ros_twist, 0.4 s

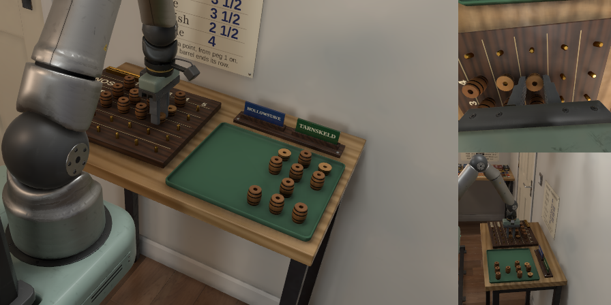R 475 90 905, 0 0 -100, -100 -4 0, 29. Base. Camera -352 -443 1526, 75 31 -59, 44 -89 9

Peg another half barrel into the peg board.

twist: {linear: {x: 0.000, y: 0.000, z: -0.014}, angular: {x: 0.00, y: 0.00, z: 0.00}}
gripper: {position: 0.000}
cmd_vel: {linear: {x: 0.000, y: 0.000}, angular: {z: 0.000}}
